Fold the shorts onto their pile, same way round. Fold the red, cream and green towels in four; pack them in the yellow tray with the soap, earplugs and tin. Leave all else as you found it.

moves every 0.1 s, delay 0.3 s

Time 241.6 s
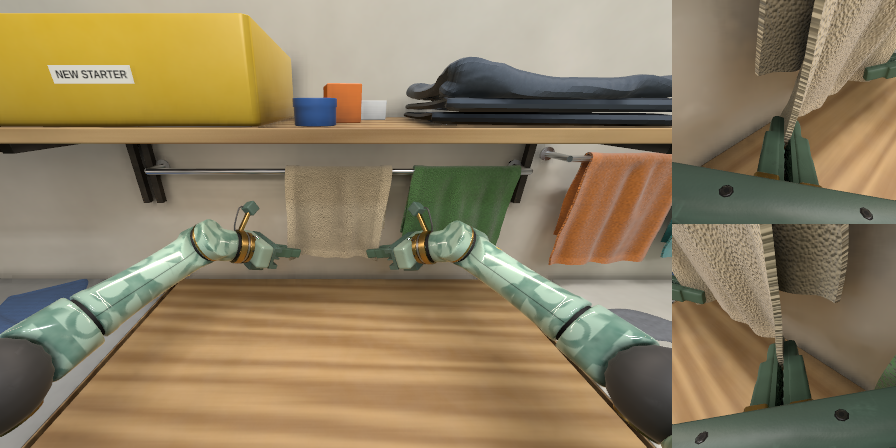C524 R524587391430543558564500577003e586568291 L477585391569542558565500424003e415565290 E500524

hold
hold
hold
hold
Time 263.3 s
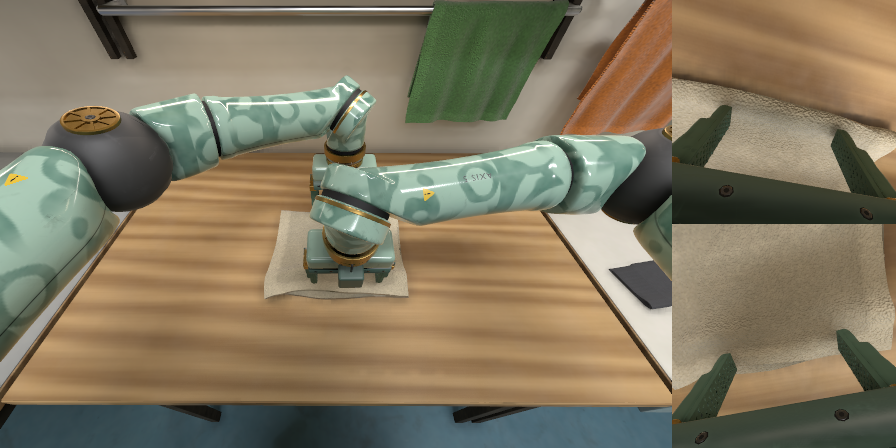C548 R507602307500598520600500501098e578542298 L505602345500600499600500501097e450538299 E500548

hold
R499502500 L500501500
R500505500 L500504500
R500507499 L500507499
R500508499 L500508499
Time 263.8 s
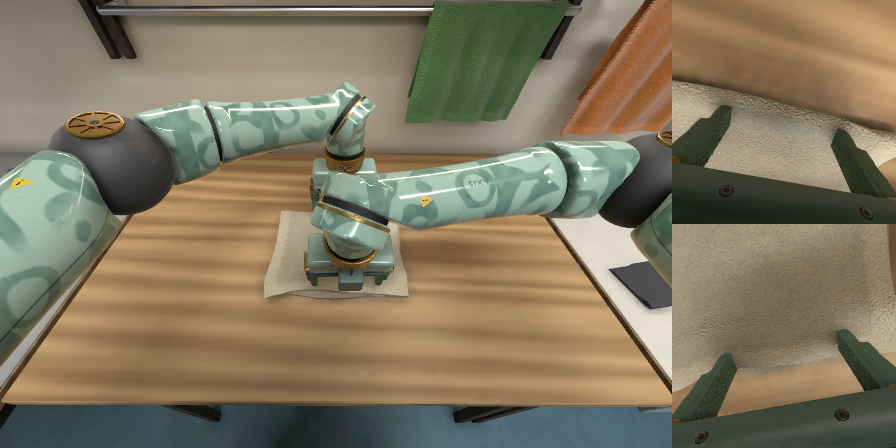C548 R507603307500598521600500501098e579542298 L505603345500600499600500501097e450538299 E500548

R500507499 L500507500
R500504499500500500497 L500505500
R500504500500500500509 L500504499
R500503500 L500503500
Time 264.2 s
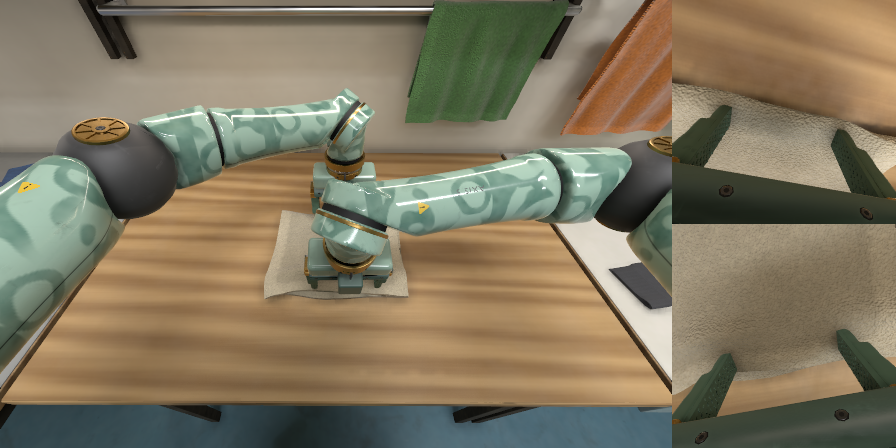C548 R507606307500598521600500501098e578544298 L505606345500600500600500501097e450540299 E500548

hold
R500502500
L500502499
hold
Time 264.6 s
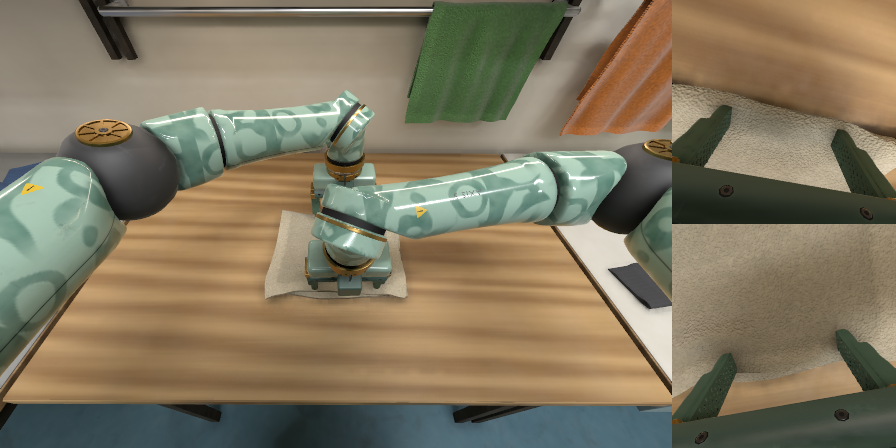C548 R507606307500598521600500501096e578544298 L505606345500600500600500501097e451540299 E500548

hold
hold
R500502500500500500490 L500503500500500500490
R501502500500500500490 L500502500500500500490
R501502500500500500490 L500502499500500500490
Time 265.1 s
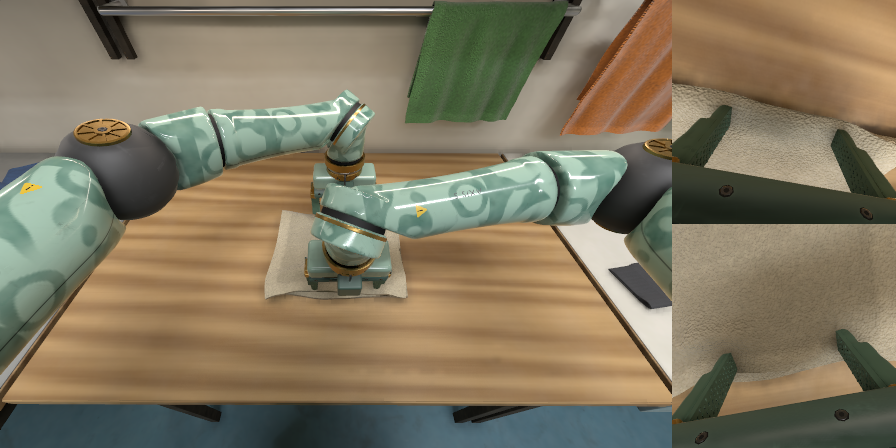C548 R507606307500598521600500501096e578544298 L505606345500600500600500501097e450540299 E500548

R501502500500500500490 L500503499500500500490
R500502500500500500490 L500502500500500500490
R500502500500500500490
R500502500500500500490
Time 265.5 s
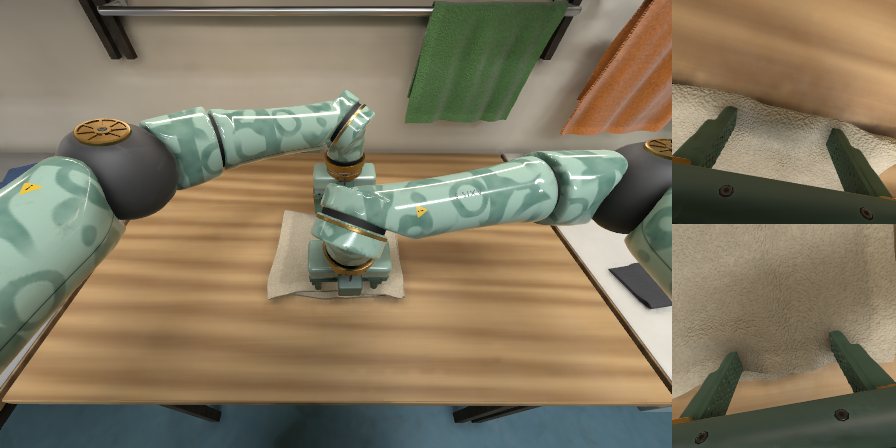C548 R507606307500598521600499501077e578544298 L505606345500600500600500501087e450540299 E500548

R500502500500500500490 L500503500500500500490
R500502500500500500490 L500503500500500500490
R500502500499501500490 L500502500500500500490
R501502500499501500490 L500502500500501500490
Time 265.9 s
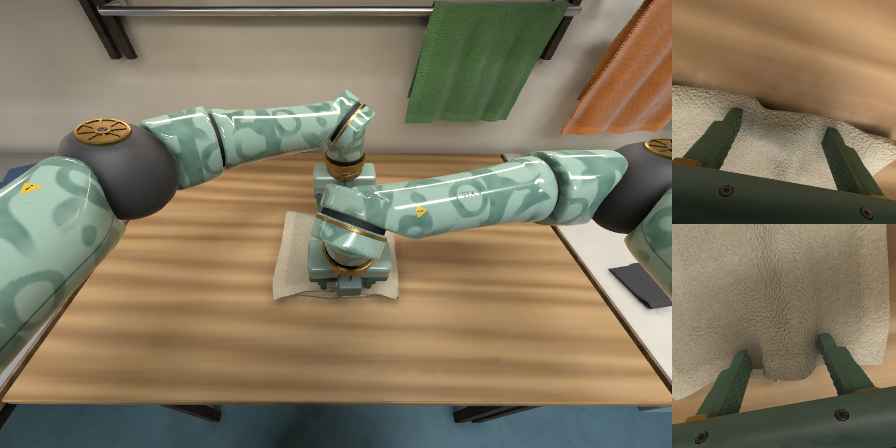C548 R507606307500598521600499501057e578544298 L505606345500600500600500501068e450540299 E500548

R501502499500500500496 L500503500500501500490
L500503500500500500490
L500503499500500500490
R500503500 L500503499500500500496
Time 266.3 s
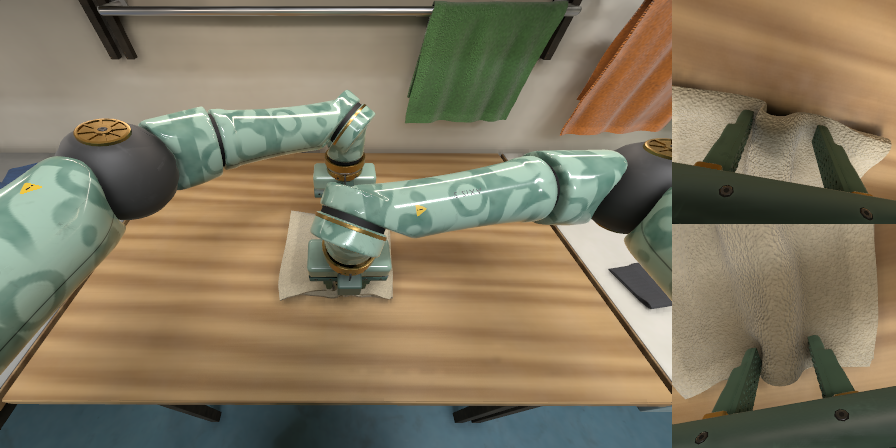C548 R507606307500598521600500501044e578544298 L505606345500600500600500500056e450540299 E500548

hold
hold
hold
hold
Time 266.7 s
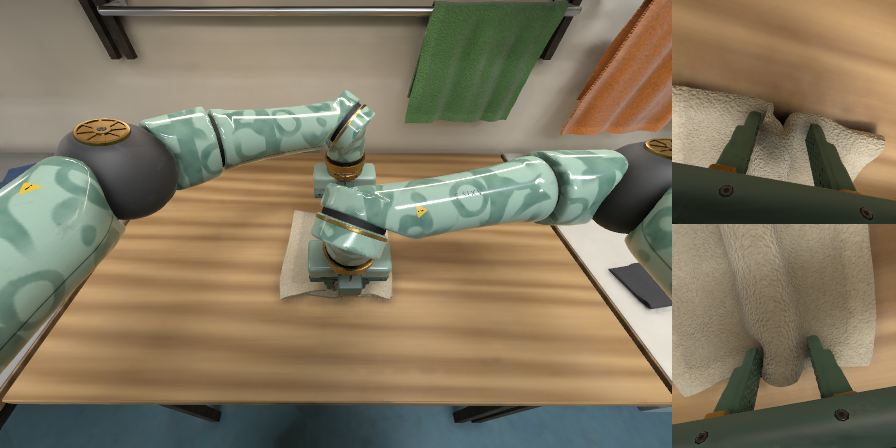C548 R507606307500598521600499501044e578544298 L505606345500600500600500500045e450540299 E500548

R500502500500500500490 L500503500499500500490
R500502500500500500490 L500503500499500500490
R500503499499500500490 L500502500500500500490
R500502499499500500490 L500502500500500501490
R501503500500500500490 L499503500500500500490
R501502500500500500490 L499503500500500500490
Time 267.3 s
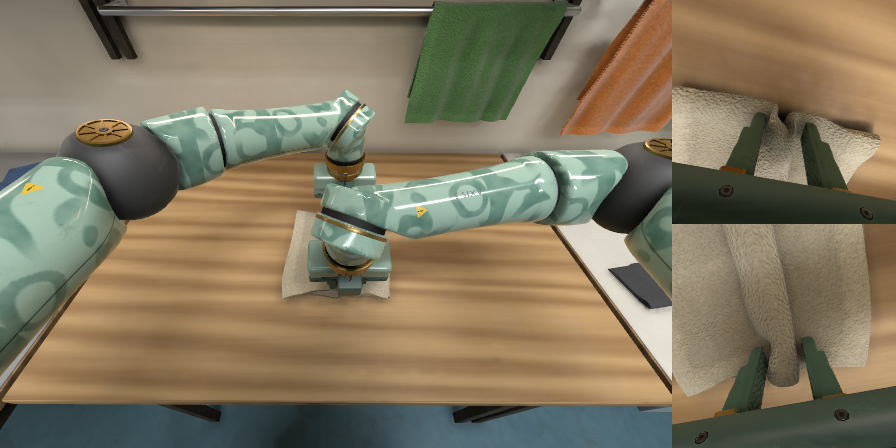C548 R507606307500598521600500501025e578544298 L505606345500600500600500500026e451540299 E500548

R500503500499500500492 L500503500500500500490
R500503500499500500492 L500503500500500500491
R500502499500500500494 L500503500500500500492
R500503499500500500494 L500503500500500500493
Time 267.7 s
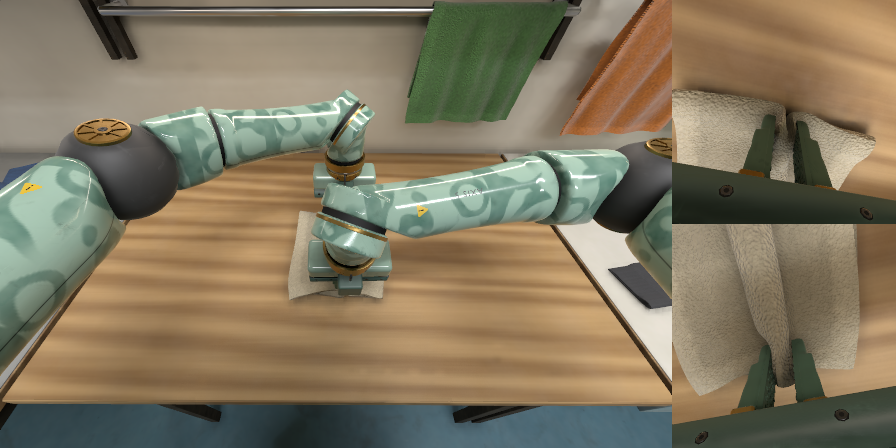C548 R507606307500598521600500501012e578544298 L505606345500600500600500500015e451540299 E500548

R500503499499500500494 L500502500500500500494
R501502499499500500494 L500502500500500500494
R500502499499500500495 L500503500500500500494
hold
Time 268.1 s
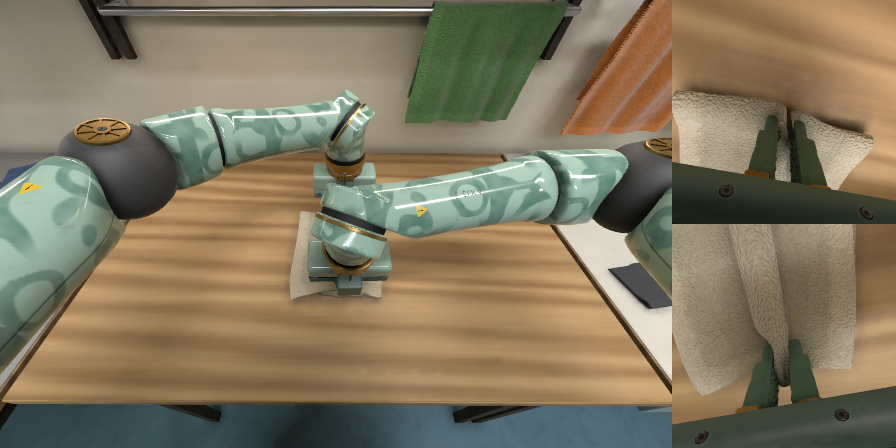C548 R507606307500598521600499501011e578544298 L505606345500600500600500500012e450540299 E500548

hold
R500503499
L500502500
hold
hold
R500502499 L500503500
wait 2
R500498498 L500498499
R501492497 L500493498
R501485496500500500500 L500485497
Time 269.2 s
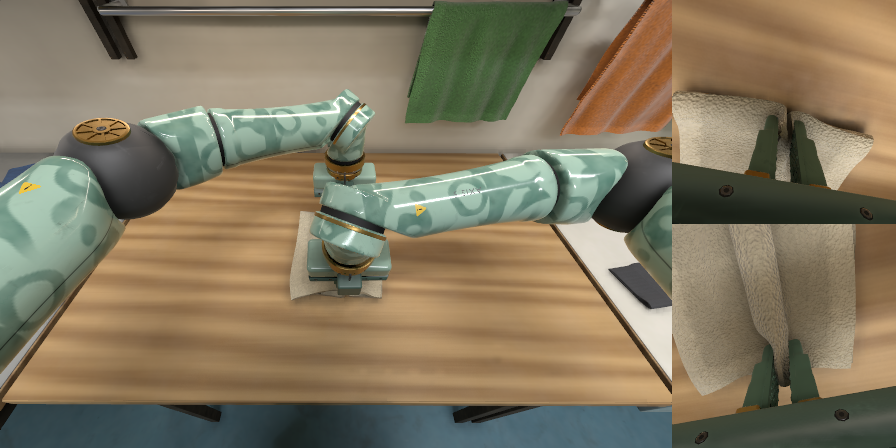C548 R507606307501598521600499501011e578544298 L505606345500600500600500500012e450540299 E500548

R500479495 L500479495
R500475494 L499475494
R500474493 L500474493
R500476494 L500476493
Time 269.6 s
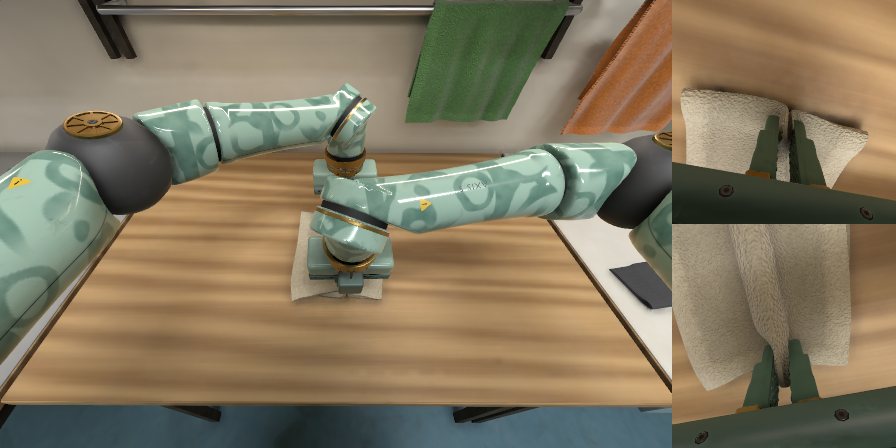C548 R507601306501598521600499501011e578540298 L505601344500600500600500500011e449536299 E500548

R500481494500499500500 L500481492500499501500
R501486494500495500500 L499486492500495501500
R501491494500491500500 L498490491500491500500
R503493495500488500500 L496492491500487500500
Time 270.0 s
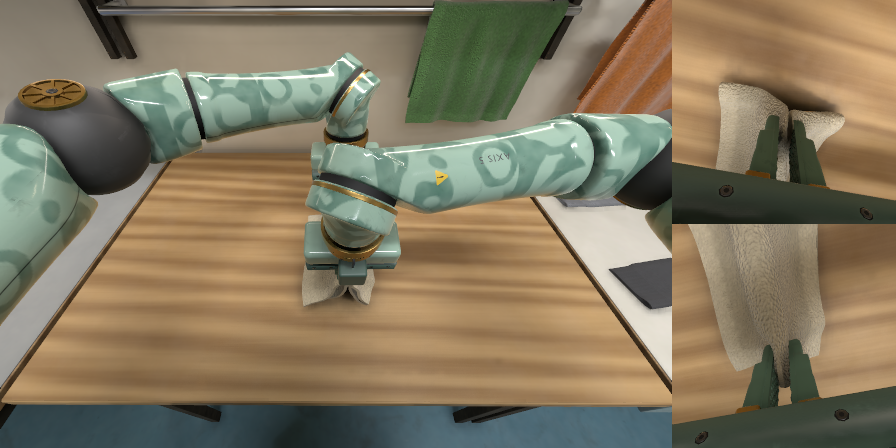C548 R507591304501598521600499501011e578534298 L505591341500600500600500500011e447530299 E500548

R504495494500486500500 L494495490500485500500
R507496494500484500500 L492496489500485500500
R508496495500484500500 L490496488499485500500
R509496494500484500500 L488496488499484500500
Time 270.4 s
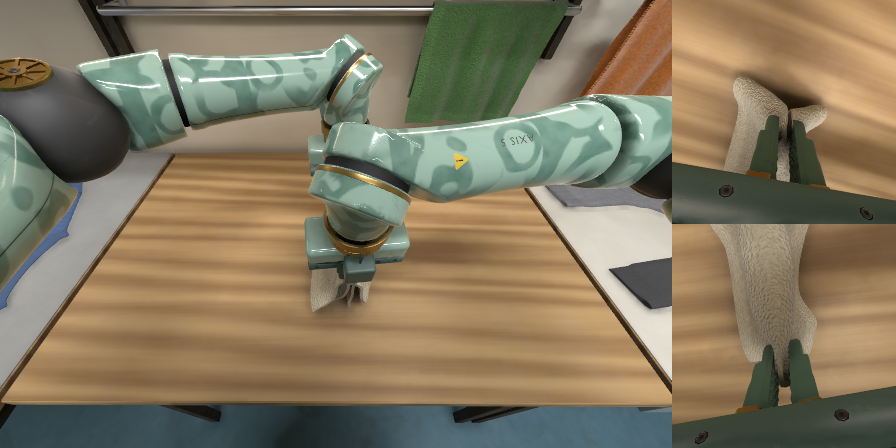C548 R507587302498598521599499512011e580532298 L504587338500600500599500512011e444528299 E500548

R510497494500484500500 L487497488500484500500
R510497495500485500500 L487497487500485500500
R510497495500485500500 L487497487499485500500
R509497496500484500500 L487496487499485500500
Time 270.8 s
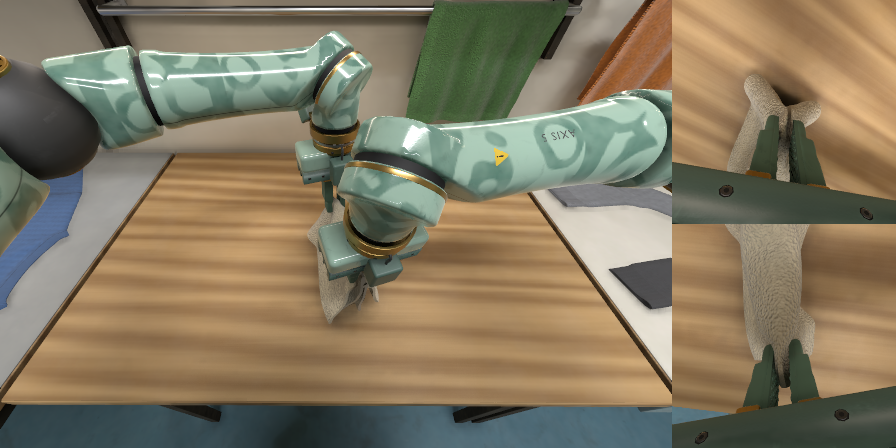C548 R511586299493598520593499536011e588530295 L499586333500600500593500536011e435527298 E500548

R508496497500484500500 L488496487500485500500
R507495497500484500500 L489495486500485501500
R506495497500485500500 L490495486500485501500
R505494499501485499500 L492494485500485500500
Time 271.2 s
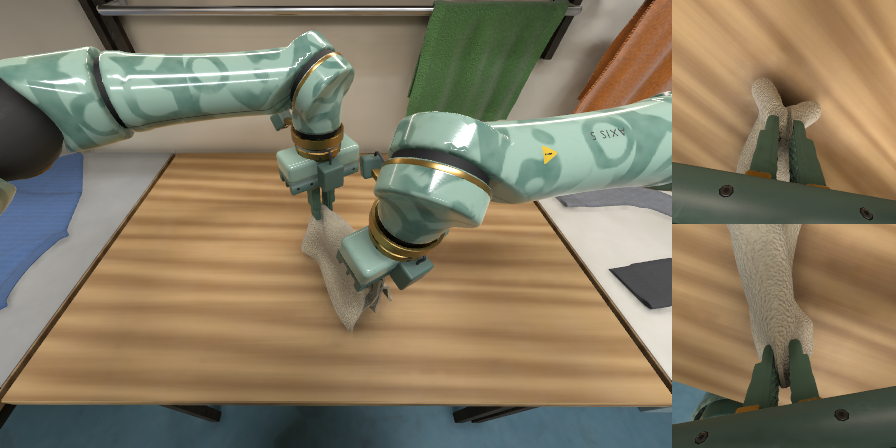C548 R515584298489598518583499556011e594530292 L494584327500600500583500556011e427527297 E500548

R503493500502484499500 L492493484501484499500
R503492500502484499500 L492492483502484499500
R503491500502485499500 L493491482502485500500
R503490501502485499500 L494490481501485500500
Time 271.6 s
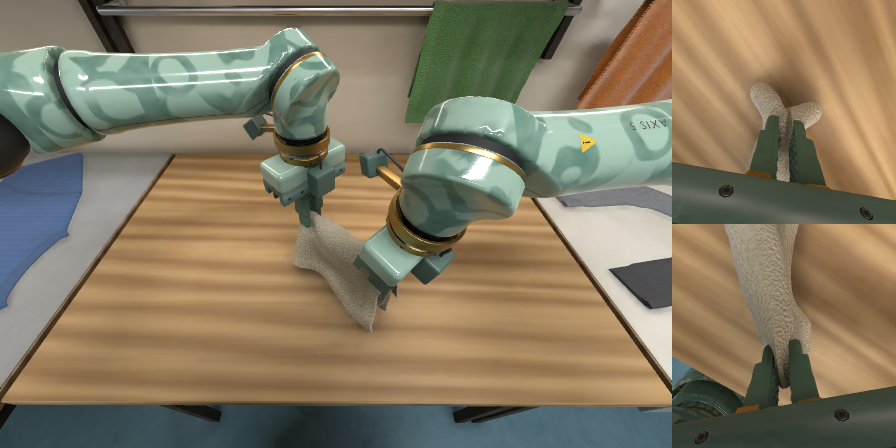C548 R518582297486598516569498573011e598528290 L490582321500600501569499572011e421526296 E500548

R503490501502485500500 L494489481501485499500
R503490501502485500500 L494488481502485499500
R502489501502484499500 L494488482502485500500
R502487501502484499500 L495487483501485500500
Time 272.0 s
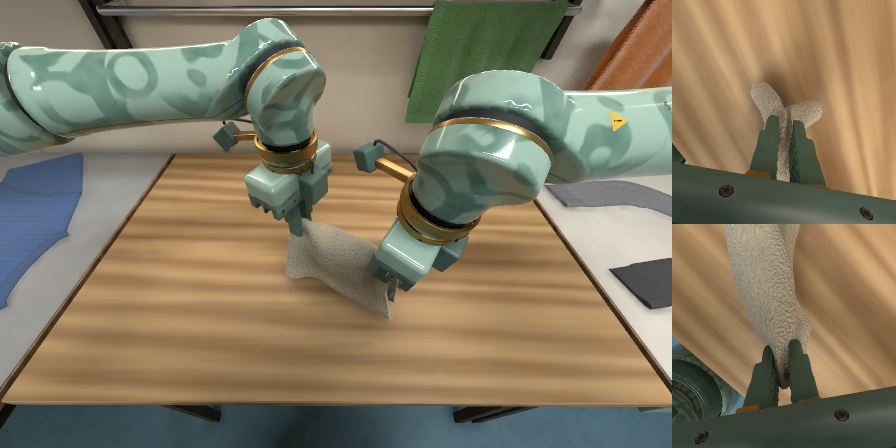C548 R519578298483597515551496586011e601526288 L487578314501600504551496586011e416526294 E500548

R501487500502485499500 L494487485501485499500
R501486500502485499500 L494486487501485499500
R500485500502486499500 L494485489502486500500
R500484500502490499500 L495484491502491500500
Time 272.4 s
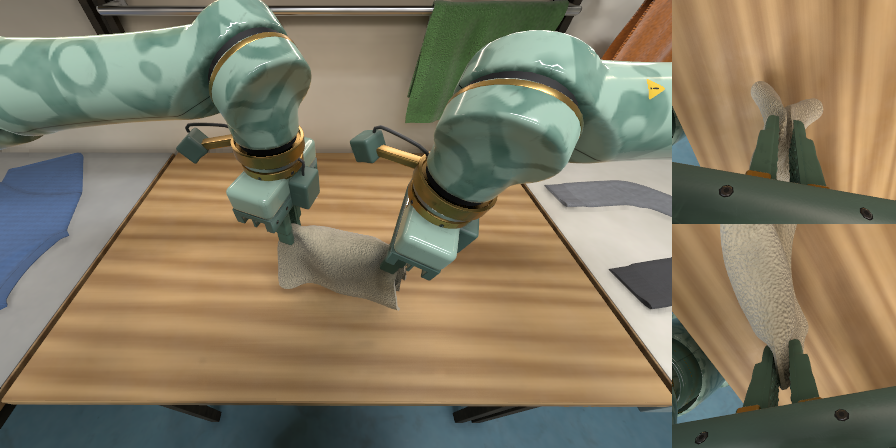C548 R520573298481597514531493595011e603523287 L485573306501600507532493595011e413524292 E500548

R499483500502494499500 L495482493502494500500
R498481500502496500500 L495480494502496500500
R497478500503496500500 L495479494502496499500
R497476500503496499500 L495477494502496499500
